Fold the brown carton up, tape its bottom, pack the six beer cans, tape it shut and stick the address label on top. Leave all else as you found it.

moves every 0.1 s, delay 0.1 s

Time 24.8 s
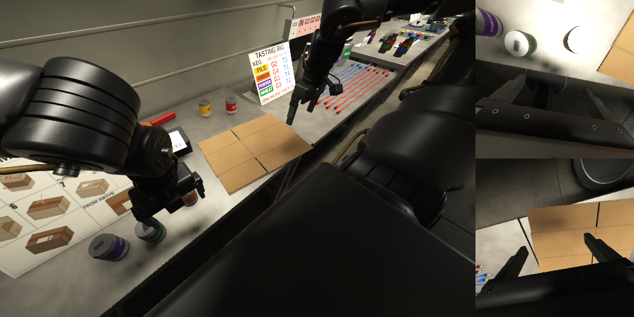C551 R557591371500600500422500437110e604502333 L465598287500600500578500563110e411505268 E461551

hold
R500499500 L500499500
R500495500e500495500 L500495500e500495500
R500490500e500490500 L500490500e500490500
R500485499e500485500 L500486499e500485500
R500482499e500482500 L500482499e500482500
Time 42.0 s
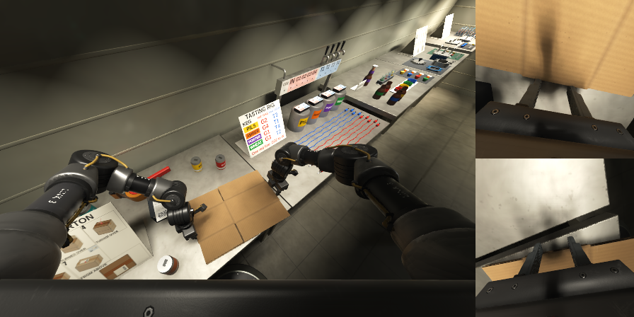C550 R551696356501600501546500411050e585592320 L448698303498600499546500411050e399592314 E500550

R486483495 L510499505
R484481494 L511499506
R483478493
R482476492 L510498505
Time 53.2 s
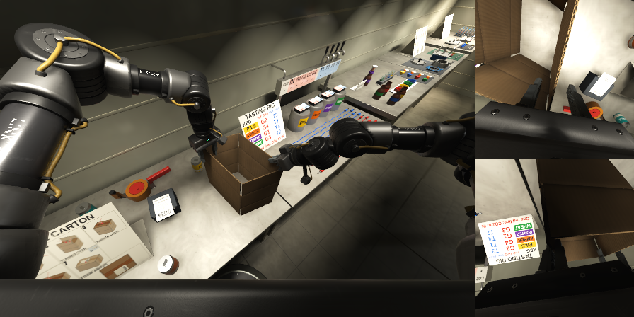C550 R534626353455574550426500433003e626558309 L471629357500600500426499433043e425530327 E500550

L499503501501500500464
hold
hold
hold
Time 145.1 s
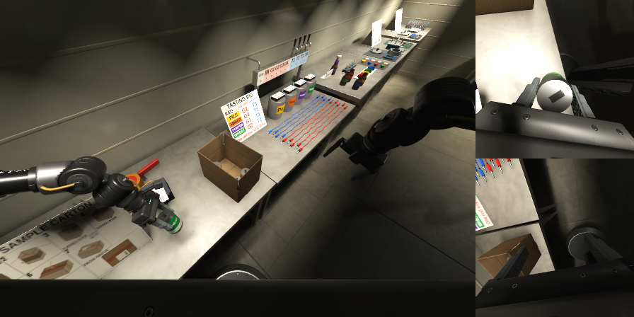C550 R593617337484597518566524428109e646534283 L443649305551585489530471409057e359565289 E500550

L540474545493483502500e532489542
L539474544494483504500e537487542
L539474542495483506500e542483542
L540474543496481507500e546480540
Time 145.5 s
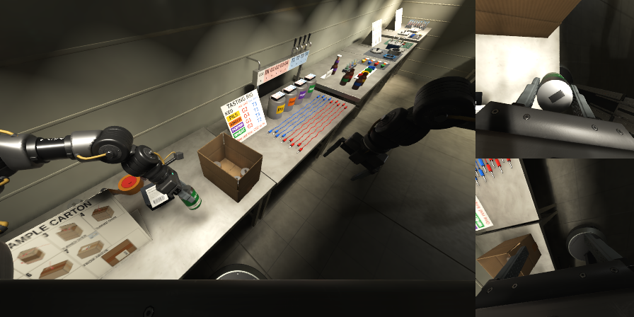C550 R593617337484597518566524428109e646534283 L458639322550586492549464421057e370561303 E500550

L540475542496480508500e550478537
Re500500500 L541475543498479509500e557476535
L541478543499479510500e561476531
L541479544500477511500e571476527
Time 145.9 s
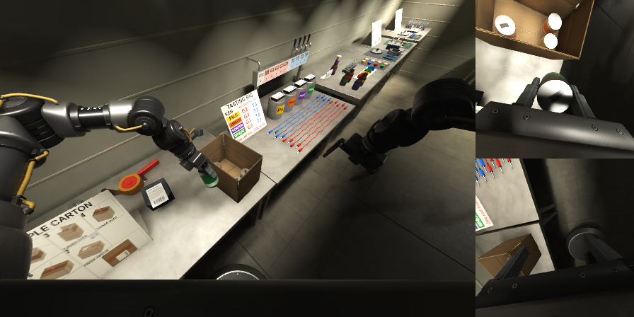C550 R593618337484597518566524428109e645534283 L475629340540591501574468441057e391552319 E500550

L541481545502475513500e578476522
L539488544505474515500e584479515
L536492543507473515500e588484508
L524499531507478512500e567491501
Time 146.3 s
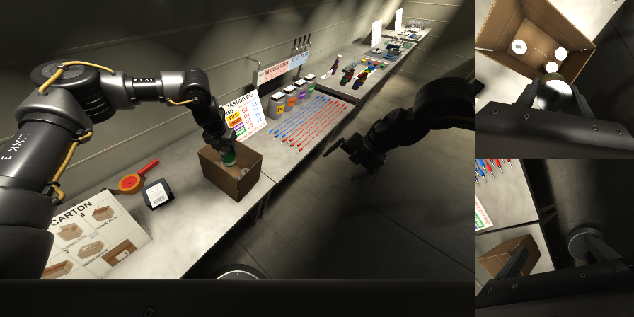C550 R593617337484597518566524428109e645534283 L495621362516597516596488475057e433540329 E500550

L512504518505486508500
L503505509504492504500
L499503505502495502500
hold
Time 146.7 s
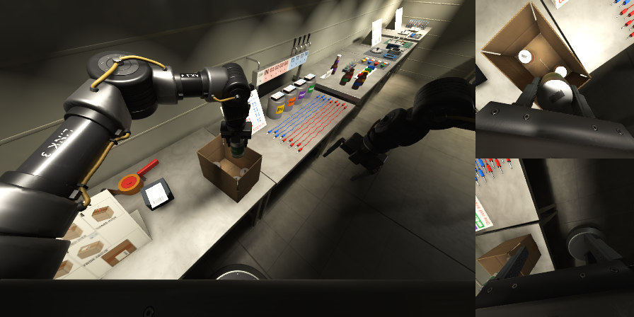C550 R592618337484597518566524428109e645534283 L500622369503597524600499493057e445540329 E500550

hold
hold
hold
hold
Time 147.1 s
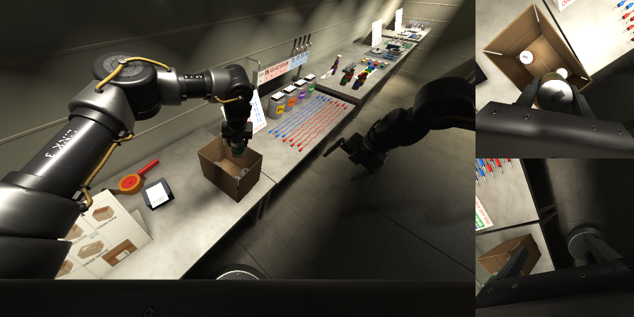C550 R593618337484597518566524428109e645534283 L500623370501597524600500496057e447540329 E500550

B504500503
B516500510
B531501520
B543501528
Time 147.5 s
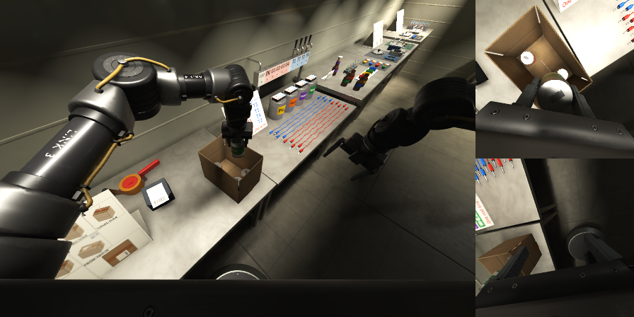C550 R593617338484597518565525429109e644534290 L500622371501597525600500496057e445540333 E500550

L497505508499500500500 B549501530
R498502505 B548501529
B539501525
L500495494 B524501516
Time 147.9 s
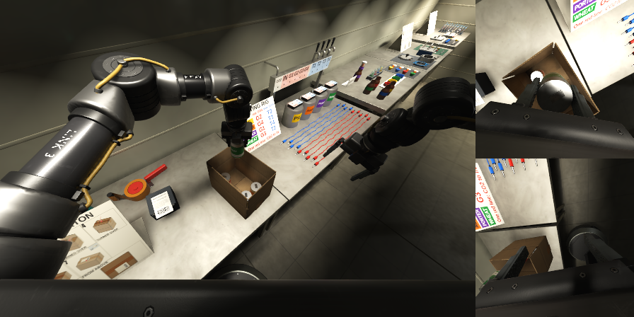C551 R593618336484597517566524428109e645534281 L500624369501597524600500496057e446540327 E500550

L501493491 B509500506
hold
hold
hold
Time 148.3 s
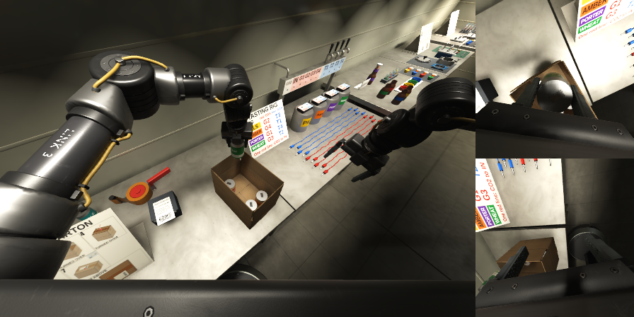C551 R593618334484597517566523428109e646534277 L501623367501597524600500496057e446539324 E500550

hold
L498506509
hold
hold
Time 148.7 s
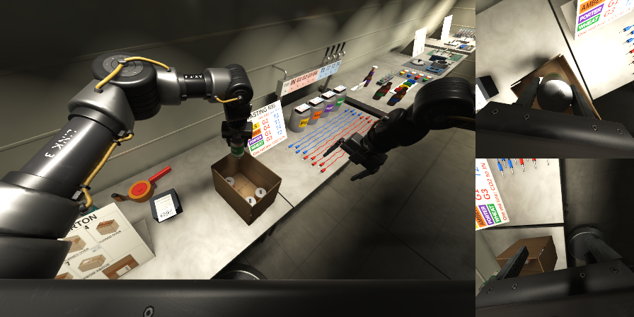C550 R593617337484597518566524428109e646534284 L500623370501597525600500496057e447540330 E500550

hold
hold
L505500493
L509508495
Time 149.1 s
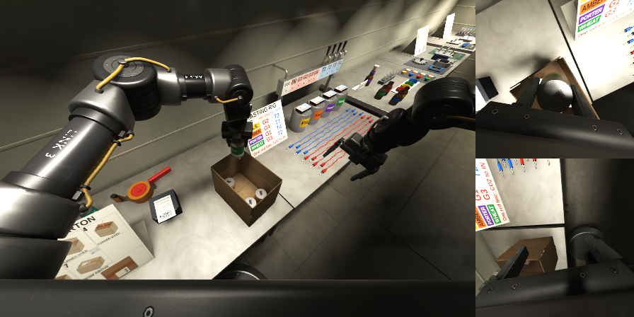C550 R593617337484597518566524428109e645534284 L501623370501597525600500496057e447541330 E500550

L507522498
L503535499
L500545498
L499549498
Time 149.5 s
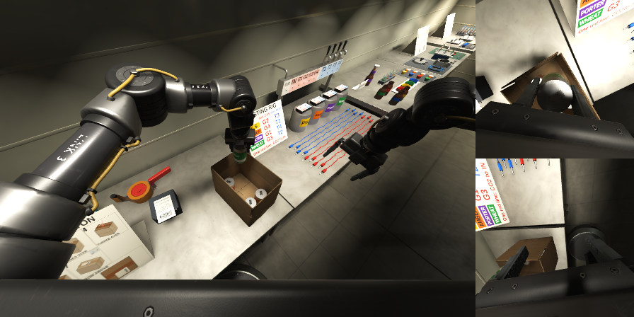C550 R592618337484597517566524428109e645534283 L503634368501597524600500496057e450550329 E500550

L499552499
L499553500
L500553501
L500552500
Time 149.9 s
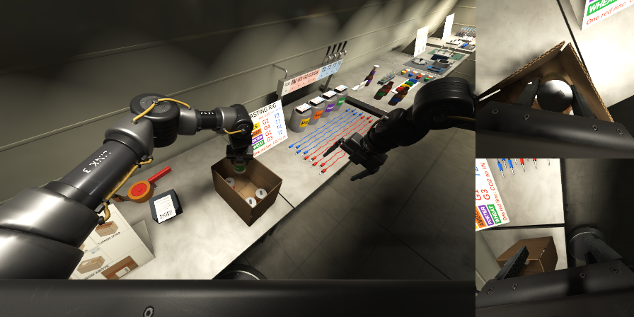C550 R593618337484597518566524428109e645534283 L503657368501597524600500496057e453567328 E500550

L500550499
L500547499
L500534500e507532489
L499522500e504522492
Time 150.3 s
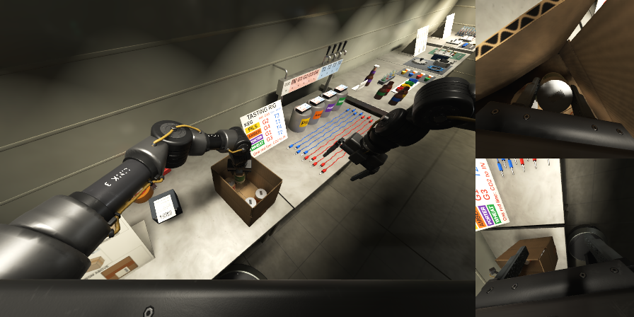C550 R593618337484597518566524428109e645534283 L503676368501597524600500496057e457578324 E500550

L499511500
L500506500501500500510
L500503499501500500508
L500500499500500500500
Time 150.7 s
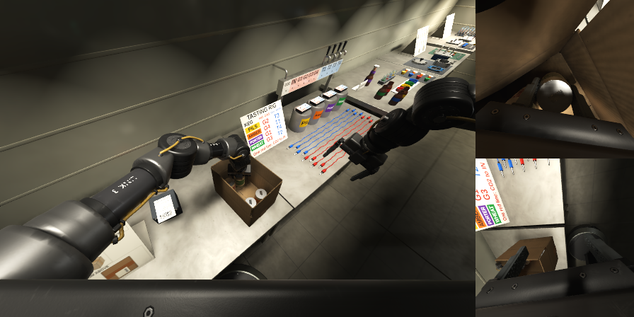C550 R593618337484597518566524428109e645534283 L503683368501597525600500496057e458585322 E500550

hold
L500497500
L500486500
L499470500
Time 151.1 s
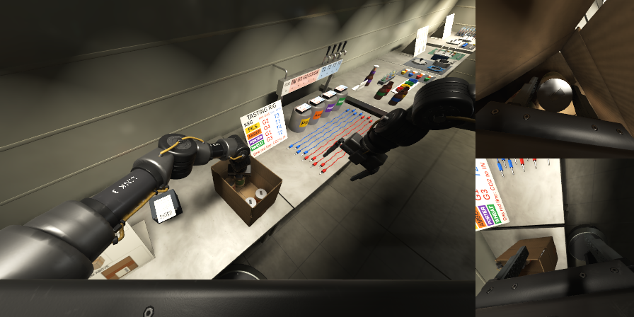C550 R593618337484597518566524428109e645534283 L503683368501597525600500496065e458585322 E500550

L500454500
L500443500e487461513
L500439500e489458511
L499439500e490460508
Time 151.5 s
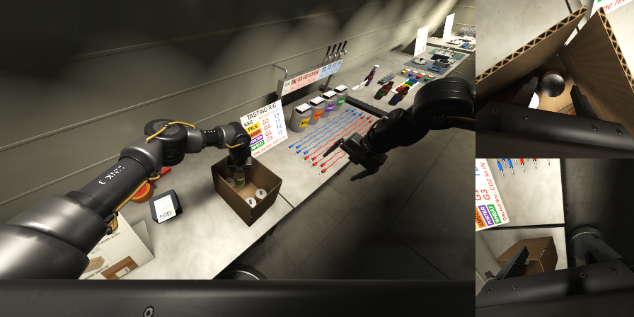C550 R593618337484597518566524428109e645534283 L503665368501597525600500496065e452573327 E500550

L500449499e493467505
L499460499499501500520
L496467497499508498500
L489468494500516495500
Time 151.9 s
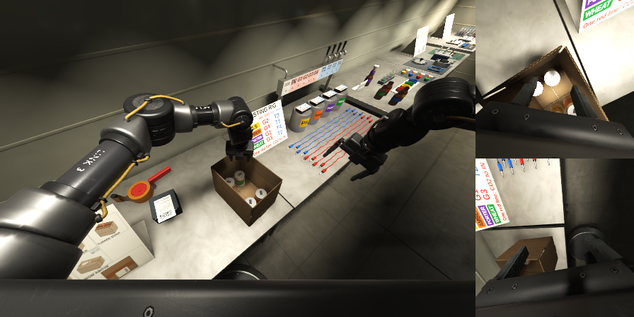C550 R593618337484597518566524428109e645534283 L503643368502597525600500495065e448559329 E500550

L474471484501527492500
L462476472502536489500
L454487460503537489500e405500485
L454500454504532490500e414507477
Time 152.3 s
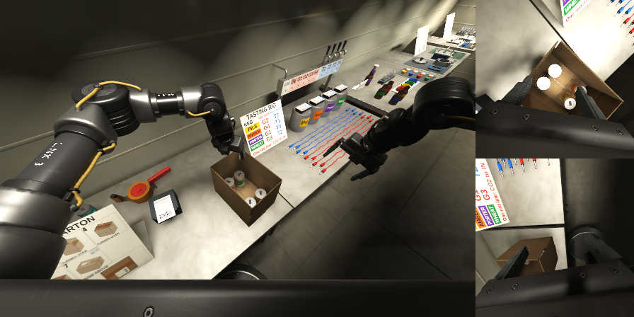C550 R592618337483597518565524428109e645534283 L493630361521595522591490459085e421553329 E500550

L457510450505528492500
L460516448505524493500
L463519449505520494500
L462523448505518495500
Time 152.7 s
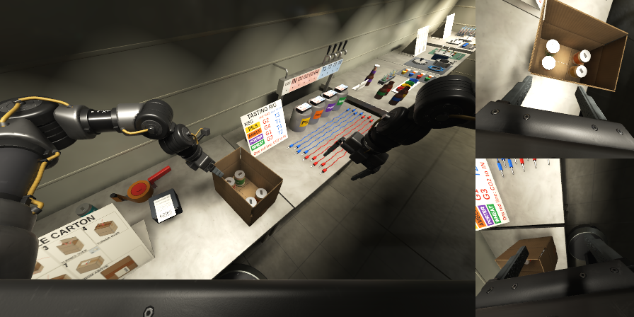C550 R593617337484597518566524428109e645534283 L473633338542589516561485422085e382560313 E500550

L463524448505515496500
L464525448504514496500
L465525447504512497500e458516447
L466524448504511498500e463510446
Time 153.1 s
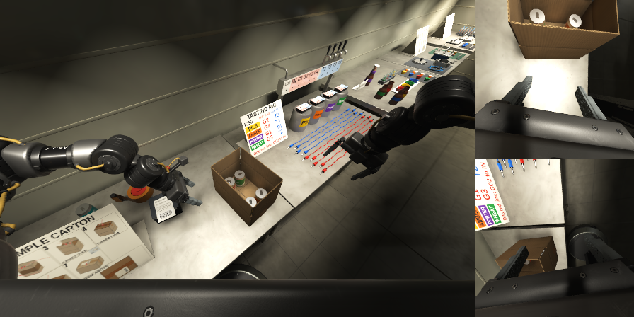C550 R593617337484597518566524428109e646534283 L459642319549586513543488411085e366568298 E500550

L466525447503510499500
L466525446503509500500
L465524447503507500500
L465523446502506501500
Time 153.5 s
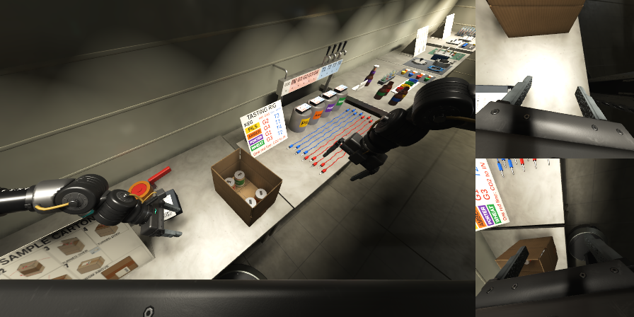C550 R593618337484597518566524428109e645534283 L445653296553585510530492405085e351573274 E500550

L465521445502505502500
L465520446501505503500
L463518447501503504500
L462515446500502505500
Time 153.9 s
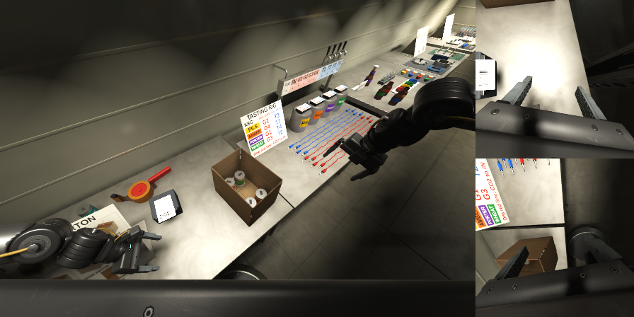C550 R593618337484597518566524428109e646534283 L428664270550586508522496403085e342567246 E500550

L460512445499500507500
L459508446499498508500
L456502447498496511500
L455497450497494513500e500469471
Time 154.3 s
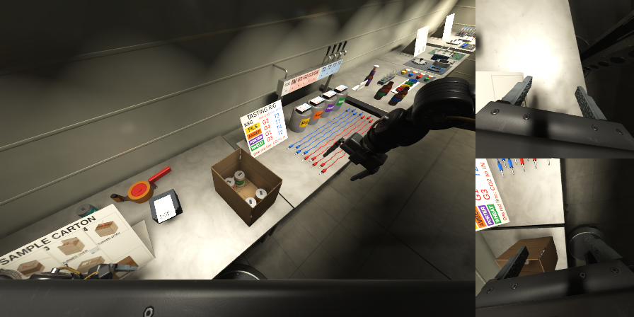C550 R593618337484597518566524428109e646534283 L412668250543590507523497403085e341558235 E500550

L457494459496490515500e502472478
L462495469496488516500e502481489
L474503481497491513500e500497500
L488512494499494507500e499514509
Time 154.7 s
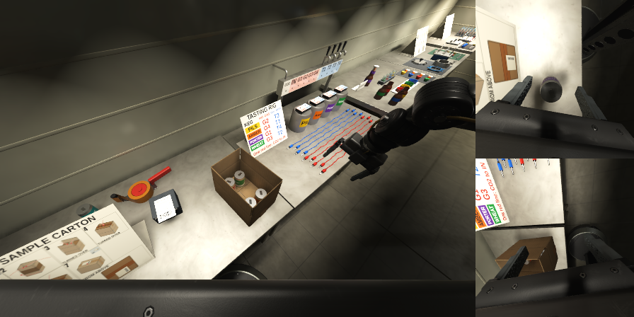C550 R593617337484597518566524428109e645534283 L392666231519598506538499407085e341547227 E500550

L495513499499497504500e499516512
L498508500
L499503500500499501500
hold
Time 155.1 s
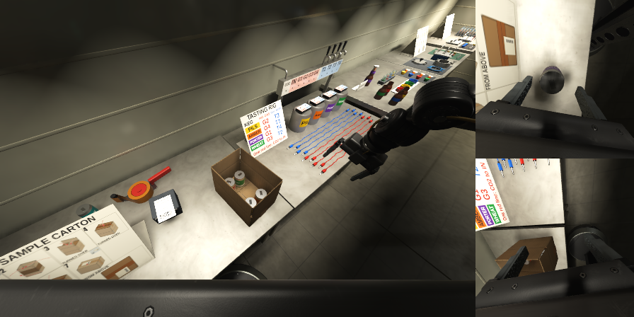C550 R593618337484597518566524428109e646534283 L391671230514599506541500409085e341551230 E500550

hold
hold
L501515501
L501530502500501500487
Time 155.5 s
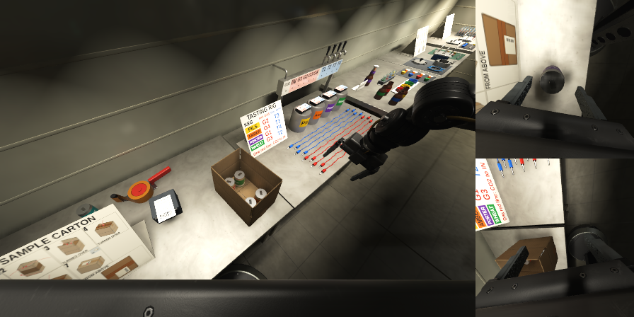C550 R593618337484597518566524428109e645534283 L390671230513599507542500409085e341554231 E500550

L500536502
L499532501500500500468
L501520500
hold
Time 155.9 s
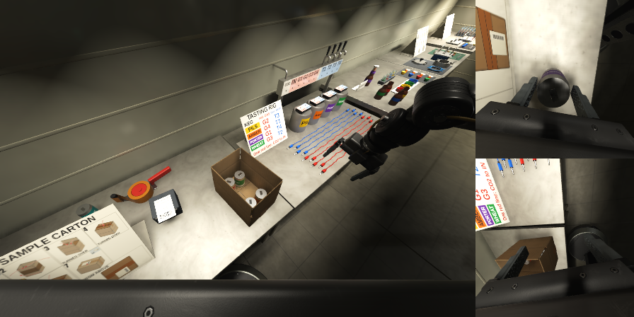C550 R593618337484597518566524428109e646534283 L391684230514599507541500409060e342565236 E500550

hold
hold
L500501500500500500494
L500500500
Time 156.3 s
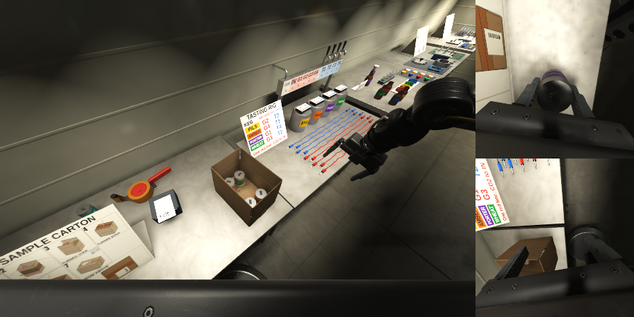C550 R593618337484597518566524428109e645534283 L390685231513599507542500409057e342567237 E500550

L500492499
L500481500500500500500
L503471502499499498500
L508466506497498494500
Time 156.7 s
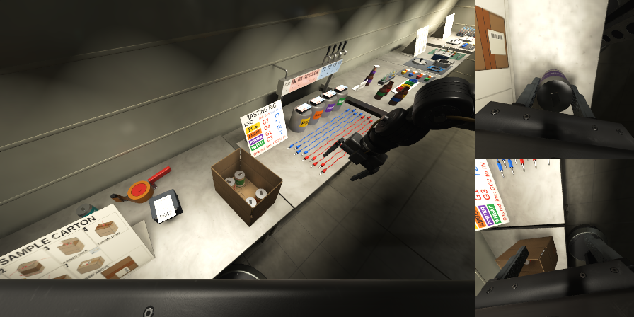C550 R593618337484597518566524428109e646534283 L391682230513599506542500409057e342563235 E500550

L519462516493495487500
L529459526489492482500
L536462534485491480500
L541467538484491480500
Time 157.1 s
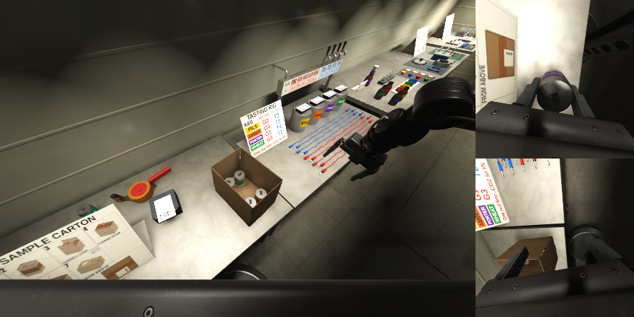C550 R593618337484597518566524428109e645534283 L400664239533594497548480414057e341548230 E500550

L544471542484491482500
L546474543485492484500
L547475544485492485500
L548476544485492487500
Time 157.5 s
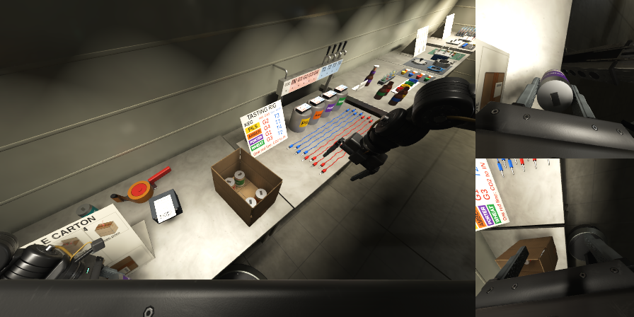C550 R593618337484597518566524428109e646534283 L419652256557580482549449429057e341559241 E500550

L547477543486493490500
L547476543487493492500
L546476542488493494500
L546476542489493496500
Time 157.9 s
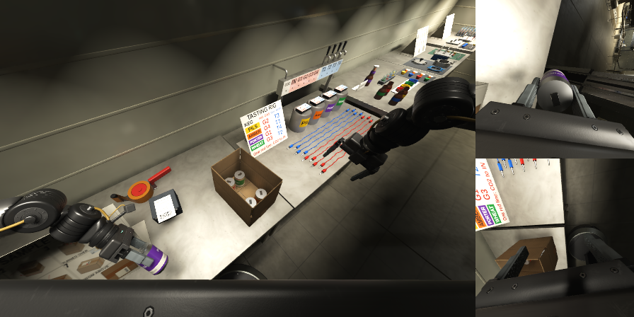C550 R593618337484597518566524428109e646534283 L439642275570567474547430446057e346572260 E500550

L546477542491493498500
L546477542492493500500
L546478542493493502500
L546479542494493504500
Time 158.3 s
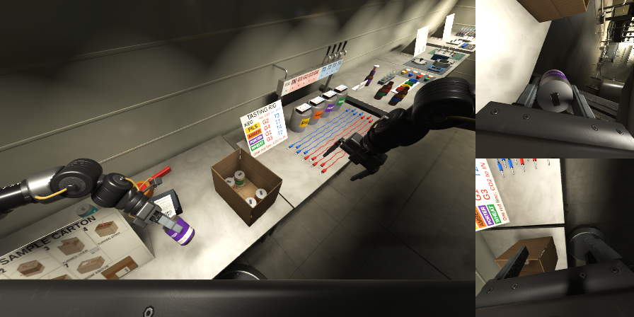C550 R593618337484597518566524428109e646534283 L459632293573562472550423461057e358580282 E500550

L546480542496493507500
L545481542498492509500
L546483544499492512500
L546486543501492514500
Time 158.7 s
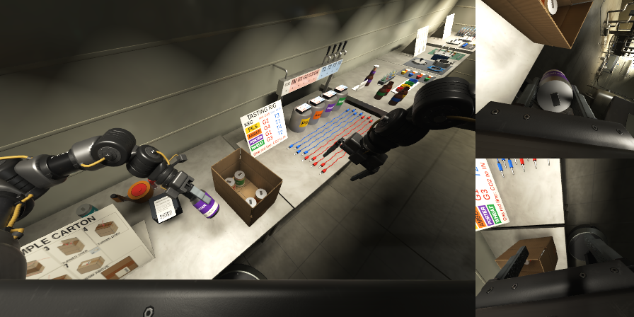C550 R593618337484597518566524428109e646534283 L478624311569569476563427472057e378579306 E500550

L546489544504492517500e566467552
L544492545506491519500e570460545
L543496546508491521500e580452539
L543501546510491524500e590444530
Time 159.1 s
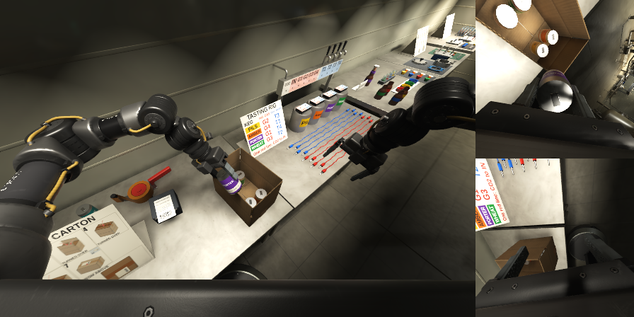C550 R593618337484597518566524428109e645534283 L495620328554583486580444477057e400568322 E500550

L539507545512490527500e601440516
L535511543514491528500e605448502
L523511533512493523500e586465492
L510510519509495515500e556483490
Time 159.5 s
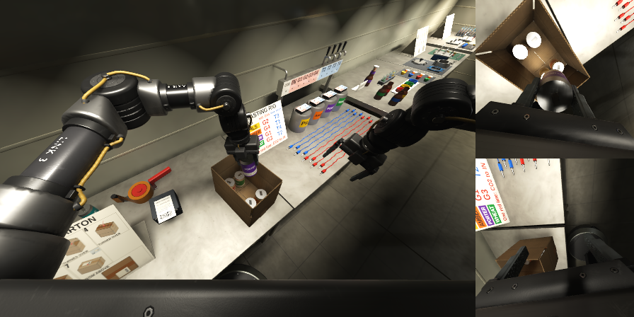C550 R593618337484597518566524428109e645534283 L513624347519598505597482483057e442545330 E500550

L501506510506497508500
L497505505503499504500
L497502502501500502500
hold
